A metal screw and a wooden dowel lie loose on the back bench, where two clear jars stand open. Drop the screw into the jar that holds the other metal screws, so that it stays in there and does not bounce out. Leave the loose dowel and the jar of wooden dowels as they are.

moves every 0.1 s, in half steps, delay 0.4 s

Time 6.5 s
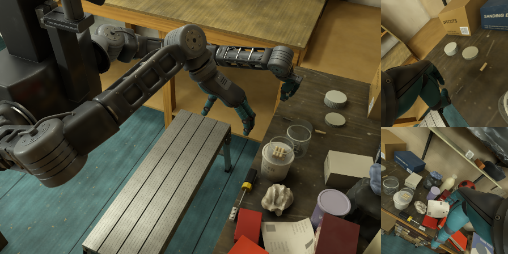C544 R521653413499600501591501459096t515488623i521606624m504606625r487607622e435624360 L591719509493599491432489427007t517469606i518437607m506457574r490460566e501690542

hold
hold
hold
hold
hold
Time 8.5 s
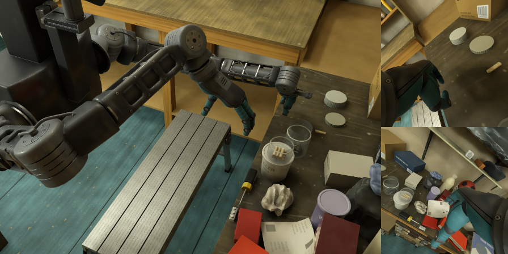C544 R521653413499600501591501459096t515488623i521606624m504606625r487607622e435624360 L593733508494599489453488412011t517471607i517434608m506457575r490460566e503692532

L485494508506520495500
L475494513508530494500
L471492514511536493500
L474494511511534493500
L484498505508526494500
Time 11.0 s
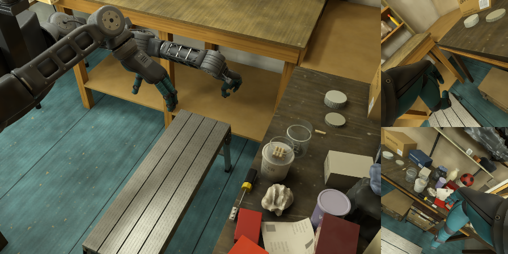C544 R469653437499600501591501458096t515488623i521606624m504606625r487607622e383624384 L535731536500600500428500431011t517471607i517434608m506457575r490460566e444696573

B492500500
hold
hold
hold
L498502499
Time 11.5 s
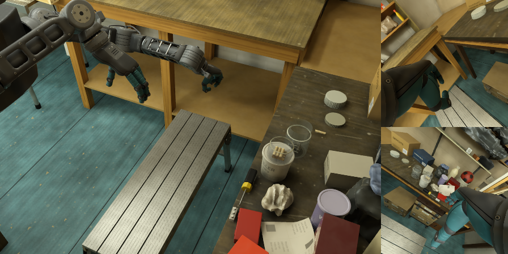C544 R455653444499600501591501458096t515488623i521606624m504606625r487607622e369624391 L521731542500600500427500431011t517471607i517434608m506457575r490460566e431696579

hold
hold
hold
L496502501
L478512510500504500500
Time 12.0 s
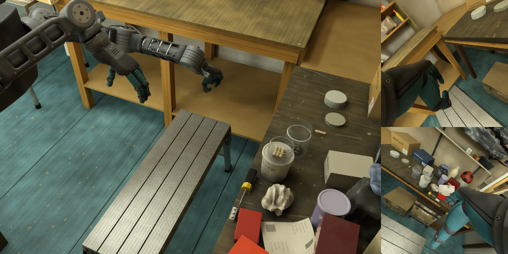C544 R456653443499600501591501458096t515488623i521606624m504606625r487607622e370624391 L522731542500600500427500431011t517471607i517434608m506457575r490460566e431696579

L454524519500510500500
L432538531500516500500
L418544536500520500500
L413546538499520502500
L411546538499520502500
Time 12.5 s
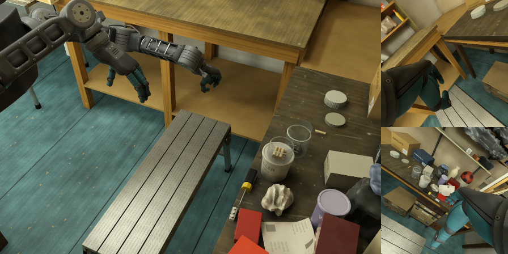C544 R456653443499600501591501458096t515488623i521606624m504606625r487607622e369624391 L517733544500600500425500434011t517471607i517434608m506457575r490460566e427697585

L413546538498520501500e443438585
L413546538498520499500e450418575
L412546540500520500500
L411546538499520502500
L414550536499520502500
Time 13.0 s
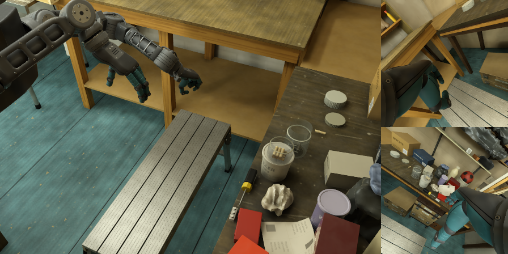C544 R456653444499600501591501458096t515488623i521606624m504606625r487607622e369624391 L495746553500600500414500448011t517471607i517434608m506457575r490460566e411689608

L416552535499520502500
L417556531499520502500
L418560529500520500500
L421566526500520500500
L423568525500520500500
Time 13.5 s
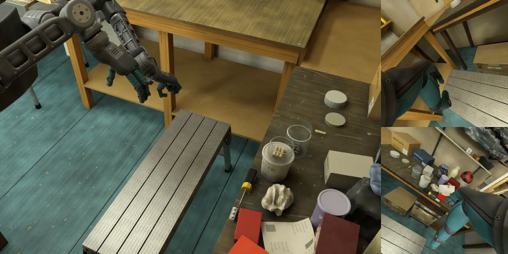C544 R456653444499600501591501458096t515488623i521606624m504606625r487607622e369624390 L474757561500600500407501464011t517471607i517434608m506457575r490460566e404669618

L426572521499520502500
L429576520499520502500
L432580517500520500500
L433582513500520500500
L441578509500522500500
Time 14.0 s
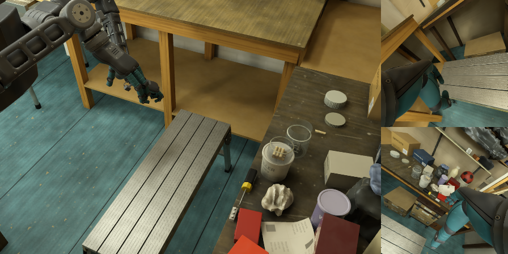C544 R456653444499600501591501458096t515488623i521606624m504606625r487607622e369624391 L451776569500600500401500483011t517471607i517434608m506457575r490460566e402660619

L450572506500520500500
L461560505500516500500
L470546501500514500500
L483524501
hold
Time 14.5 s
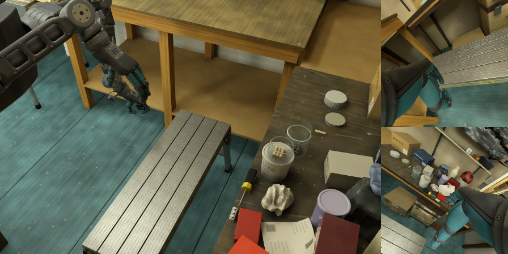C544 R456653444499600501591501458096t515488623i521606624m504606625r487607622e369624391 L435797572500600500400500502011t517471607i517434608m506457575r490460566e399673620

hold
L502500501
L499502496
L491506476500504500500
L479512452500508500500
L465518429500512500500
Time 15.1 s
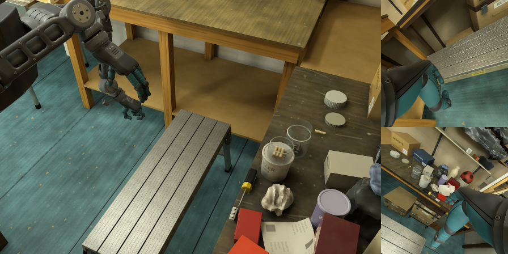C544 R456653444499600501591501458096t515488623i521606624m504606625r487607622e369624391 L431803572500600500400500508011t517471607i517434608m506457575r490460566e397677620

L457522414500514500500
L457524407500516500500
L457524407500516500500
L457524409500516500500e487568473
L457524409498516501500
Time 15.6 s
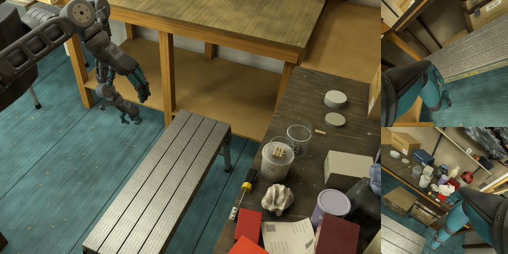C544 R456653444499600501591501458096t515488623i521606624m504606625r487607622e369624391 L427805563500600500401500513011t517471607i517434608m506457575r490460566e396684619

L461522415498516501500
L463520422500516500500
L469518438500514500500
L477512453500510500500
L489506476
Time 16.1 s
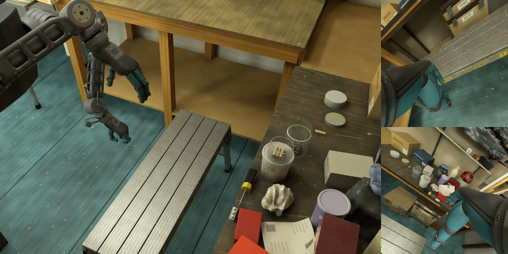C544 R456653444499600501591501458096t515488623i521606624m504606625r487607622e369624391 L415812536500600500404500528011t517471607i517434608m506457575r490460566e390705611

hold
hold
hold
hold
Lt501500500
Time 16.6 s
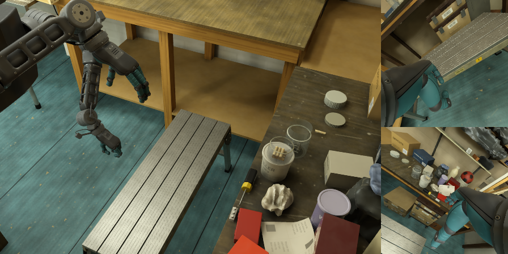C544 R456653444499600501591501458096t515488623i521606624m504606625r487607622e369624391 L409816524500600500407500537011t517471607i517434608m506457575r490460566e388713607

Lt513494502i500495503m500500502r500500501
Lt535478500i497465509m498488532r500501516
Lt545460489i503440501m496445551r497475547
Lt534448475i508440488m498401527r493423546
Lt506447467i508461481m500406491r493403515
Lt489462475i507483487r496428485
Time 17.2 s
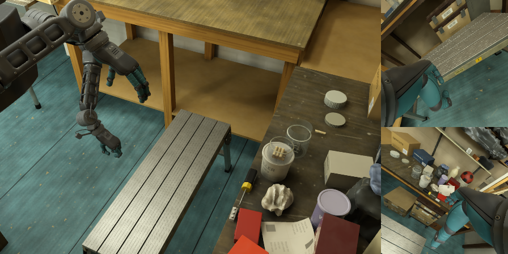C544 R456653444499600501591501458096t515488623i521606624m504606625r487607622e369624391 L409815524500600500407500537010t526468608i517430611m506457578r490460567e388713607

Lt488482488i504492493r499471483
Lt493494496m501496495r500490491
R496500501 L497500503t497499501r500494494
R476500503 L485502527500492500500i500499499m500499499
R453500509 L468504555500482500500i500499498
